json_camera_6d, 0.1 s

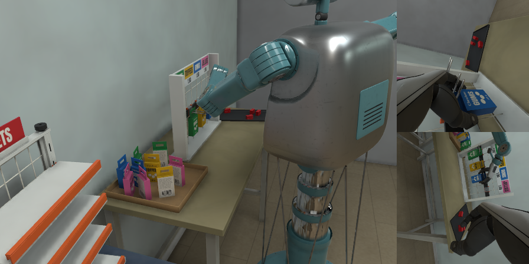R 538 -165 1692, -3 57 82, -100 2 -5, 24, tips 15 20 124, 15 74 126, 6 43 74. L 54 -142 1624, -44 73 53, -37 39 -84, 61, tips 15 -9 124, 24 -85 125, 7 -85 126. Base. Camera 703, -4 -91 -40
{"right": {"position": [0.538, -0.165, 1.692], "rotation": [0.044, 0.819, -0.571, -0.999, 0.020, -0.049], "gripper": 0.024, "thumb": [0.015, 0.020, 0.124], "index": [0.015, 0.074, 0.126], "middle": [0.006, 0.043, 0.074]}, "left": {"position": [0.054, -0.142, 1.624], "rotation": [0.822, 0.561, -0.098, -0.366, 0.390, -0.845], "gripper": 0.061, "thumb": [0.015, -0.009, 0.124], "index": [0.024, -0.085, 0.125], "middle": [0.007, -0.085, 0.126]}, "base": [0.000, 0.000, 0.000]}

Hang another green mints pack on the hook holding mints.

{"right": {"position": [0.538, -0.165, 1.692], "rotation": [0.044, 0.819, -0.571, -0.999, 0.020, -0.049], "gripper": 0.024, "thumb": [0.016, 0.019, 0.124], "index": [0.015, 0.074, 0.126], "middle": [0.006, 0.043, 0.074]}, "left": {"position": [0.054, -0.142, 1.624], "rotation": [0.822, 0.561, -0.098, -0.366, 0.389, -0.845], "gripper": 0.069, "thumb": [0.015, -0.004, 0.124], "index": [0.024, -0.090, 0.125], "middle": [0.007, -0.090, 0.126]}, "base": [0.000, 0.000, 0.000]}
